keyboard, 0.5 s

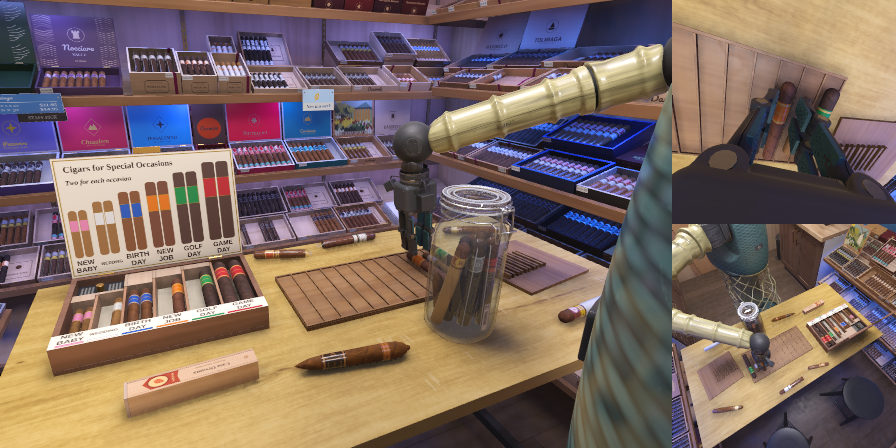R 189 375 870, 12 99 5, 91 -13 40, 25. Base. Camera 1189, 0 36 93, 100 -1 0

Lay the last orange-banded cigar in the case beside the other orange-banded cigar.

> d1 f28 w6 q1
